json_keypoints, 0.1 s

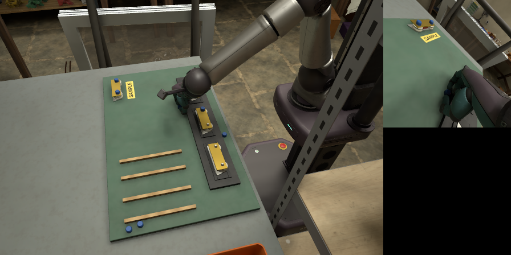R 523 -56 10, 0 0 -100, 17 -99 0, 7, tips 18 31 106, 18 63 107, 6 43 73, -10 41 66, -21 39 59. Base. Camera 655 669 737, -15 -65 -75, -97 23 1
{"arm": {"points": [523.6, -55.7, 129.6, 521.2, -42.7, 9.6, 525.8, -69.5, 9.7], "thumb": [17.8, 30.9, 106.3], "index": [17.8, 62.8, 107.4], "middle": [6.0, 43.5, 73.5], "ring": [-9.7, 40.6, 65.6], "little": [-20.8, 39.2, 59.3]}, "base": [0.0, 0.0, 0.000]}

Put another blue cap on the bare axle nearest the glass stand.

{"arm": {"points": [523.3, -55.7, 129.0, 520.9, -42.7, 9.0, 525.5, -69.4, 9.1], "thumb": [17.3, 32.8, 106.7], "index": [17.8, 61.6, 107.9], "middle": [6.5, 43.5, 74.1], "ring": [-9.7, 40.6, 65.7], "little": [-20.6, 39.3, 59.5]}}
